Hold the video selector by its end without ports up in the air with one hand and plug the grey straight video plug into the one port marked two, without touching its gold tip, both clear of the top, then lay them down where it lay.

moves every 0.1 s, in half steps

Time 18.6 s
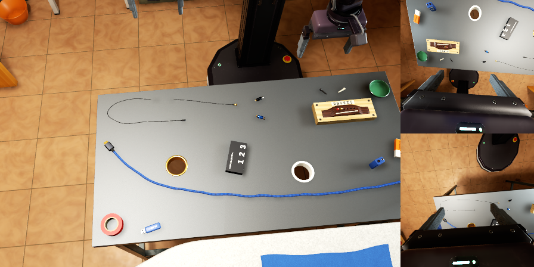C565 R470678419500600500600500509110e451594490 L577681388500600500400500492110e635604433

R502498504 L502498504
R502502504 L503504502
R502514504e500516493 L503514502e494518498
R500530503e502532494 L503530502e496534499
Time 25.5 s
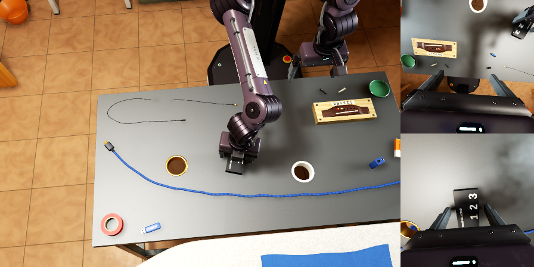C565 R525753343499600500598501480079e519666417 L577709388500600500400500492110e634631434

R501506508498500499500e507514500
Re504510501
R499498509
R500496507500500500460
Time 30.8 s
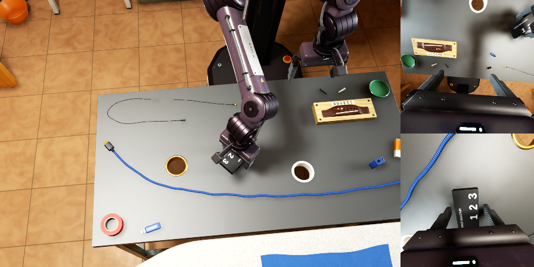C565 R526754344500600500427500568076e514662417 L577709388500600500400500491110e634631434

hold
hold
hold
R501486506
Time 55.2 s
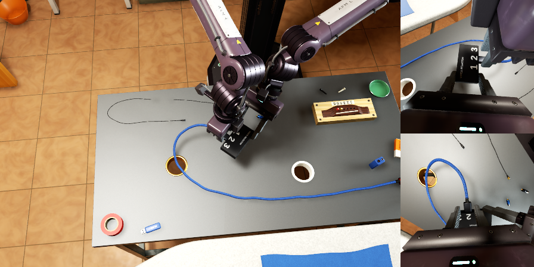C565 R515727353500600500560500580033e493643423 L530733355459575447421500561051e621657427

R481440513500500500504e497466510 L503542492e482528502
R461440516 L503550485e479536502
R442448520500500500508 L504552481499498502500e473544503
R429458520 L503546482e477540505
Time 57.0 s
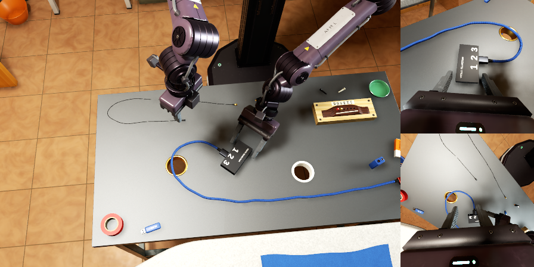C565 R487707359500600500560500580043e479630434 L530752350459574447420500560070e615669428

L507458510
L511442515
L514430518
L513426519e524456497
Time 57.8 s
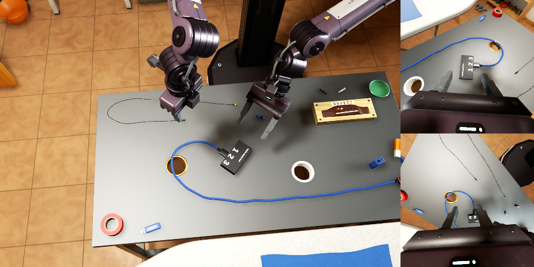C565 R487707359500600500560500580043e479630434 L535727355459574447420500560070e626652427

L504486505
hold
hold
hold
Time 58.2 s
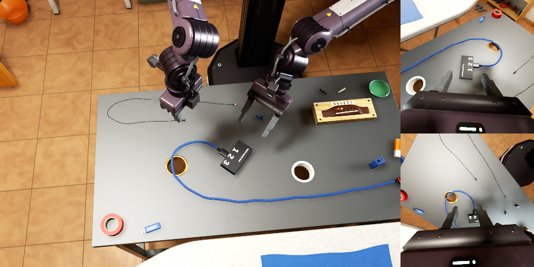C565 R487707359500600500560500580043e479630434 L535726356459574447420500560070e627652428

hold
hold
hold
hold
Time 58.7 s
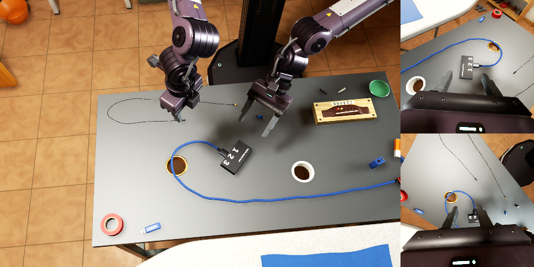C565 R487707359500600500560500580043e479630434 L535726356459574447420500560070e627652428

hold
hold
L503498502
done
